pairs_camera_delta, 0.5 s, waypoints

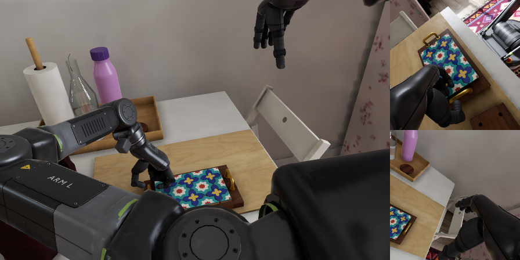R 151 -159 585, 6 82 57, -15 -56 82, 96, tips 15 -12 123, 21 106 124, 4 106 125, -13 107 122, -28 104 102. L -119 157 765, -20 90 39, -96 -10 -26, 17, tips 17 -24 106, 17 -70 107, 7 -44 74, -10 -40 66, -22 -39 59. Base. Camera 621, -6 -82 -57

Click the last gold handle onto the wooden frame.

R: position x=+0 y=+0 z=+0 | L: position x=+12 y=-55 z=-65 rotation rx=-0.1 ry=+0.0 rz=+0.0 grip=+1 thumb thumb_x=+0 thumb_y=+0 thumb_z=+0 index index_x=+0 index_y=+0 index_z=+0 middle middle_x=+0 middle_y=+0 middle_z=+0 ring ring_x=+0 ring_y=+0 ring_z=+0 little little_x=+0 little_y=+0 little_z=+0
